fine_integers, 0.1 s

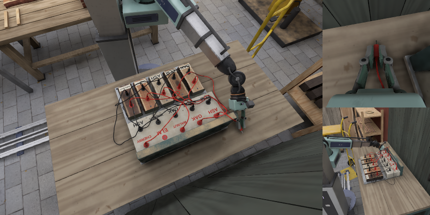R 422 -709 839, 7 -82 -57, -100 -9 0, 12. Base. Camera 14 -905 1606, 5 41 -91, 99 -13 -1
42169,-70908,83854,17303,-15773,8956,1152,0,0,0

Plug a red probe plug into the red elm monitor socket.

42221,-70993,85054,17112,-16154,8644,0,14,3,0
